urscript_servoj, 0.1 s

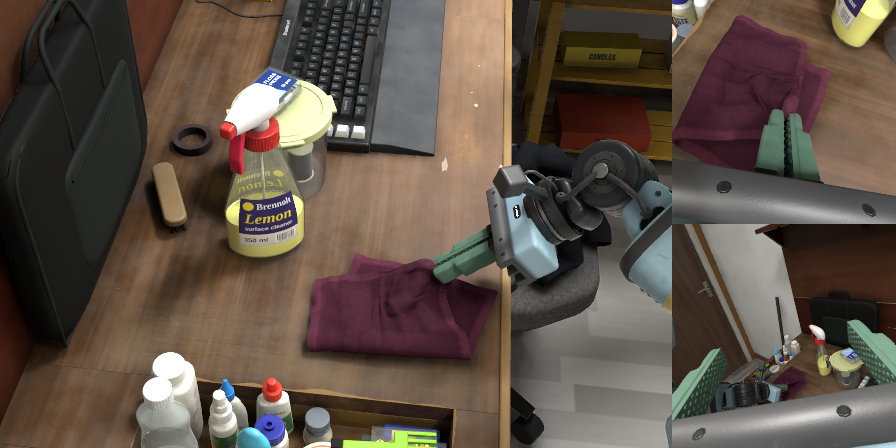R joints 67 38 -22 131 -82 53 -12, 409 -59 506, 16 98 -7, 99 -16 -2, 110. L joints -1 13 -9 124 -36 -71 -118, 362 354 49, 57 52 -64, 67 -75 -1, 3. Torso joints 427. Camera -31 969 852, 47 -52 -71, -74 -67 0
servoj([1.1696, 0.6551, -0.3777, 2.2863, -1.4394, 0.9249, -0.2016]) # right
rq_move(0) # right
servoj([-0.0160, 0.2333, -0.1655, 2.1723, -0.6230, -1.2346, -2.0627]) # left
rq_move(247) # left
set_torso([0.427])

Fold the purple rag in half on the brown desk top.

servoj([1.1700, 0.6552, -0.3779, 2.2869, -1.4400, 0.9248, -0.2007]) # right
servoj([-0.0339, 0.2494, -0.1648, 2.1864, -0.6103, -1.2210, -2.0668]) # left
rq_move(255) # left
